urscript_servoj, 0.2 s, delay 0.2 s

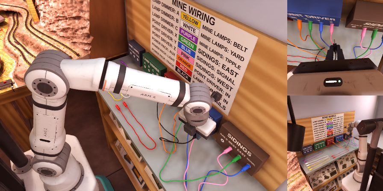R joints 32 12 97 12 61 -48, 527 -241 113, 25 6 -97, 20 -98 -1, 11. Torso joints 311. Camera 150 -527 727, 36 62 -69, 86 -52 -2
servoj([0.5522, 0.2141, 1.6900, 0.2085, 1.0637, -0.8429])
rq_move(230)
set_torso([0.311])

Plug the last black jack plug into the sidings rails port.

servoj([0.5865, 0.3412, 1.5628, 0.1663, 1.0302, -0.6592])
rq_move(255)
